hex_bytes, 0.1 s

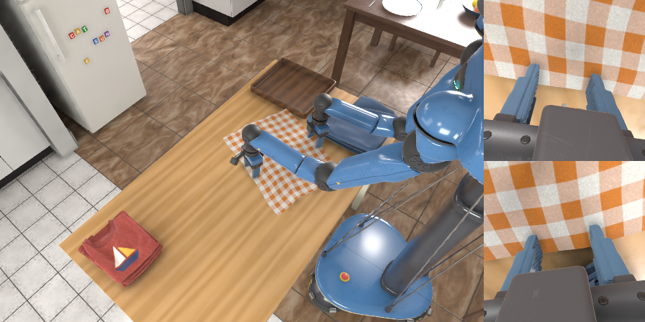R 293 1195 1002, 0 100 0, -42 0 91, 57. L 12 1195 846, 0 100 0, 47 1 -88, 56. Base. Camera 1213, -2 80 60, 100 2 0

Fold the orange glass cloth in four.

8028028198008008006467FF7FF80880080080066C800800800
